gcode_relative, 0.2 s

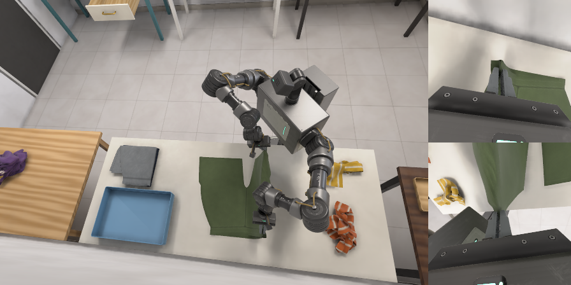R 268 86 1052, -29 13 -95, 75 -59 -31, 4. L 509 424 924, 34 43 -83, 79 -62 1, 7. Base. Camera 643 477 2270, -12 -42 -90, -85 51 -12

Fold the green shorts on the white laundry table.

T1 G91 G1 X15.1 Y-13.5 Z6.9 A1.0 B0.1 C-0.5 S1.9
T2 G91 G1 X8.4 Y-8.0 Z6.0 A0.7 B-0.5 C-0.5 S5.4
